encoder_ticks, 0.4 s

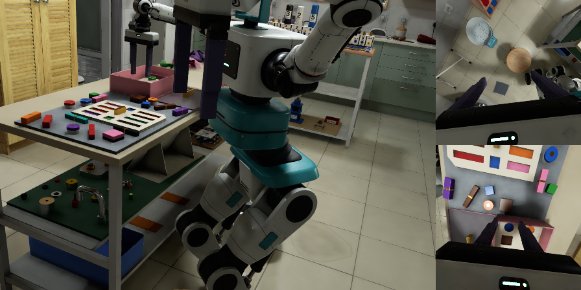R joints 83 108 -69 114 -83 102 -37, 267 -527 123, 0 -1 -100, 70 -71 1, 58. L joints -13 131 22 75 128 -103 3, 405 472 324, 0 0 -100, 0 -100 0, 128. Torso joints 257. Base. Camera 629 1069 508, -39 -84 -38, -92 38 10
2990,3276,1259,3345,1105,3207,1625,58,1900,3543,2296,2902,3510,875,2077,128,257,0,0,2048

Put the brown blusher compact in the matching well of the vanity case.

2968,3245,1221,3398,1093,3145,1709,58,1899,3547,2298,2894,3512,870,2074,128,254,0,0,2048
